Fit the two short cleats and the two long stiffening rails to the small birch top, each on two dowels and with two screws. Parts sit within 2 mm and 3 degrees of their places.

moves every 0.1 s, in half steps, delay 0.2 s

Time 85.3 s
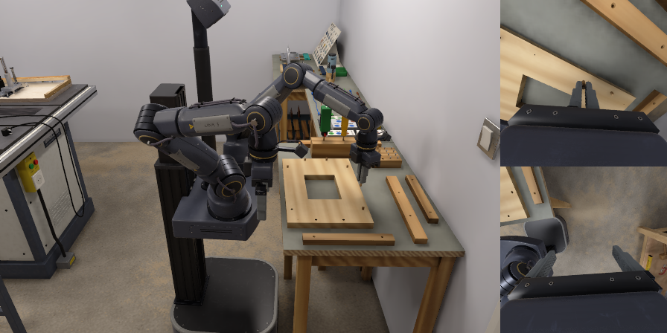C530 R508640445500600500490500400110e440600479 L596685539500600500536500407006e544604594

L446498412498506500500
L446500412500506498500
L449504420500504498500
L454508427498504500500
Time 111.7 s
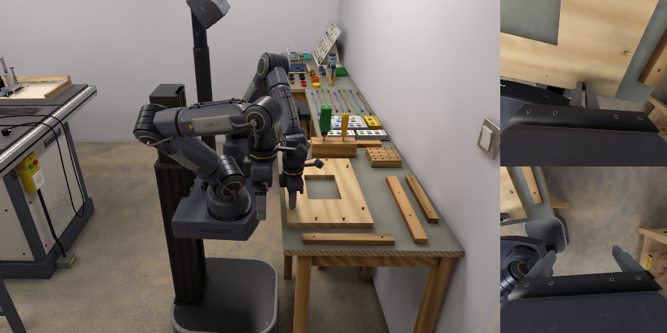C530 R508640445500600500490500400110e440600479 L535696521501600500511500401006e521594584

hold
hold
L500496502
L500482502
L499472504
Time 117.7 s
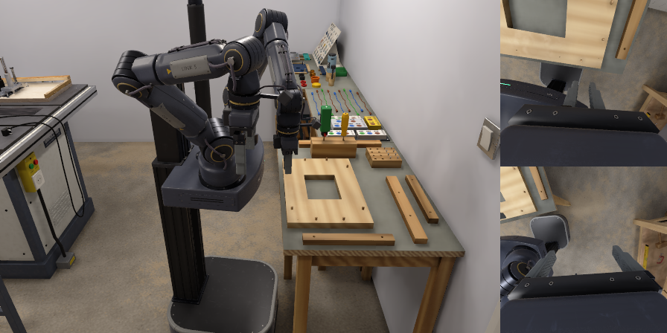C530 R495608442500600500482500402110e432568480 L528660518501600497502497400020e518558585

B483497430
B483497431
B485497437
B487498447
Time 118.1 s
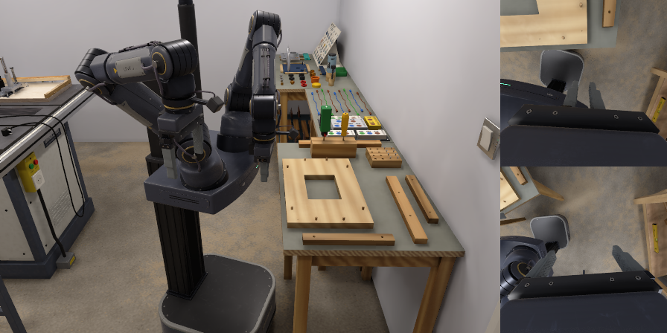C530 R460608439500600500462500407110e408568489 L508660507500600497482497402020e513558575

B490498460
B494499475
B497499488
B498500489
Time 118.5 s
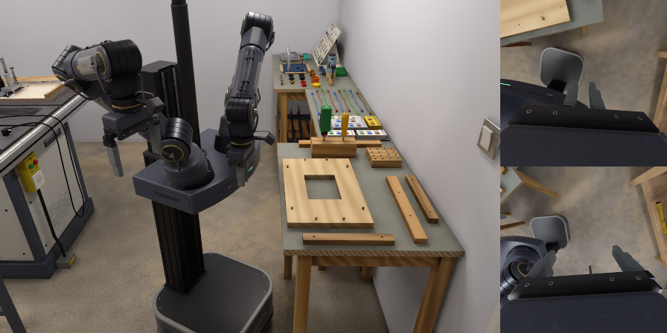C530 R436608442500600500449500414110e389568500 L493660501500600497468497405020e508558568

B497500477
B495501461
B494501448
B492501438
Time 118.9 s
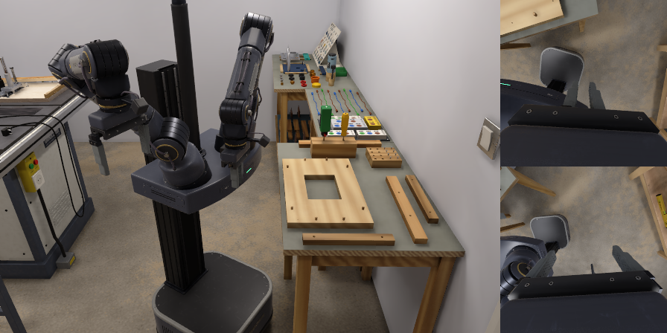C530 R430608443500600500446500416110e385568504 L490660500500600497464497407020e506558565

B491501431
B491501431
B492501432
B492501436
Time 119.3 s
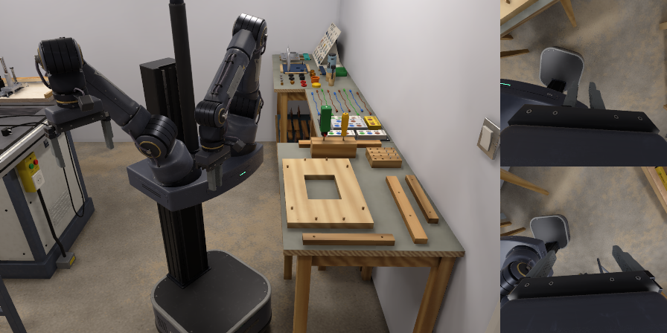C530 R401608453500600500430500429110e371568519 L471660497499600497446497416020e502558558

B493501446
B495501460
B497500475
hold
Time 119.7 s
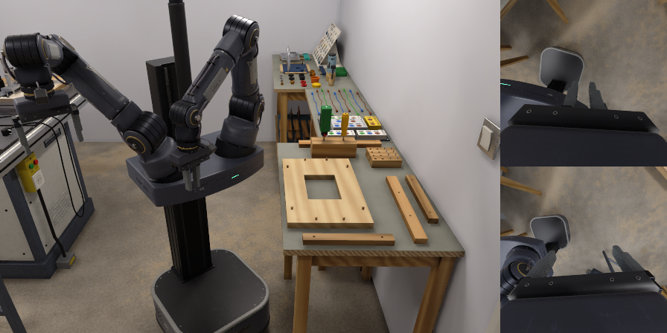C530 R378608466500600500418500443110e360568538 L455660497499600498432497427020e495558551

hold
hold
hold
R501498504
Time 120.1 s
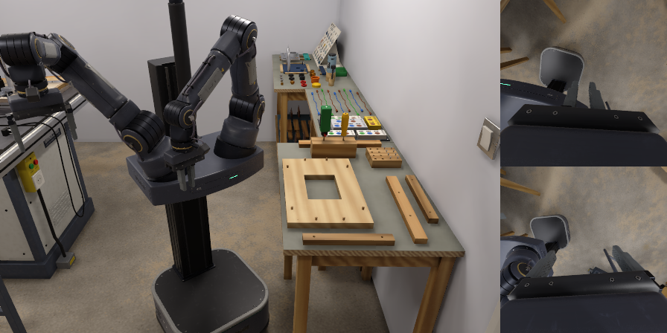C530 R374608468500600500416500445110e358568543 L452660497499600498429497429020e494558550

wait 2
L521502505500500500533
L546506510
L573510515500506500500
L593514518500512500500
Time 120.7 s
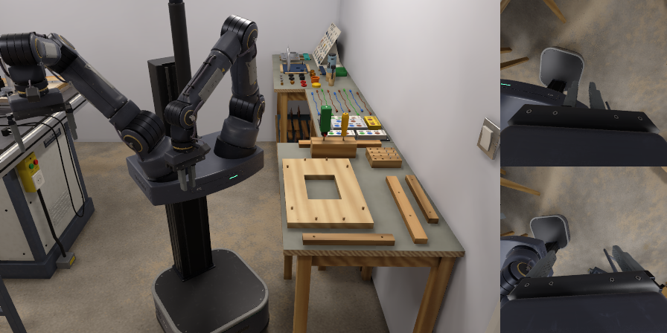C530 R374608468500600500417500445110e358568542 L454660497499600498429498429020e495558550

L603516519500514500500
L608516520500514500500
L606516521500516500500
L608516520500516498500
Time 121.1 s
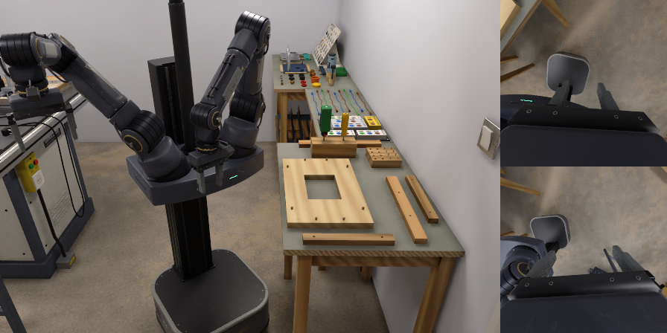C530 R375608468500600500417500445110e358568542 L469663500499600498425497433053e506556554

L608516520502516498500
L607516518502514498500
L605516519500514500500
L608516520500516500500
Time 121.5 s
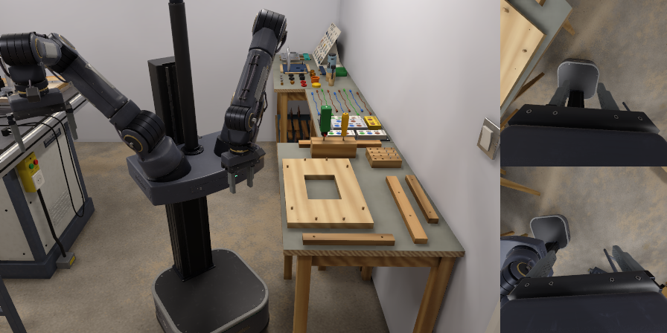C530 R375608468500600500417500445110e358568542 L495667504499600498417498444053e518556560

L610516522500516498500
L608516520500514498500
L608516520500514498500
L606516521500516498500
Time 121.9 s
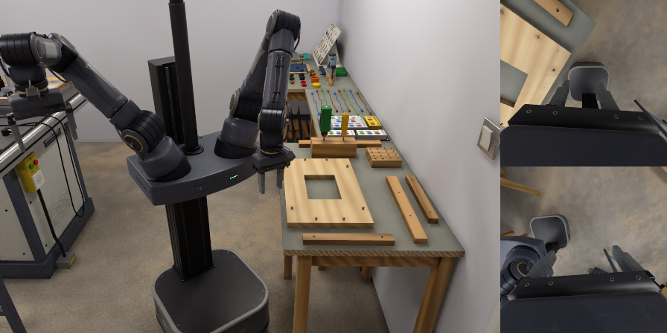C530 R375608468500600500417500445110e358568542 L518671508499600498411498454053e529558565

L608516520502516500500
L608516520502516500500
L608518520500516498500
L606516521500516498500
